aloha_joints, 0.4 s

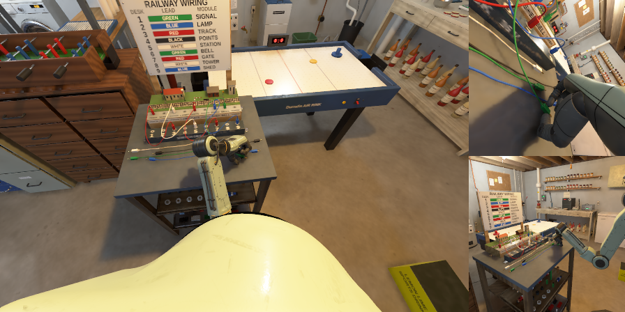R joints -27 11 119 -44 -101 13, 563 74 7, 0 -42 -91, 97 -24 11, 9, tips 22 37 129, 24 76 130, 7 52 89, -13 48 80. Torso joints 548. Base. Camera 101 15 668, 57 12 -81, 20 -98 0
[-0.466, 0.194, 2.071, -0.773, -1.760, 0.231, 0.07, 0.022, 0.037, 0.129, 0.024, 0.076, 0.130, 0.007, 0.052, 0.089, -0.013, 0.048, 0.080, 0.548, 0.000, 0.000, 0.000]

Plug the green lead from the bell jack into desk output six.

[-0.501, 0.170, 2.102, -0.804, -1.793, 0.237, 0.07, 0.022, 0.037, 0.129, 0.024, 0.076, 0.130, 0.007, 0.052, 0.089, -0.013, 0.048, 0.080, 0.548, 0.000, 0.000, 0.000]
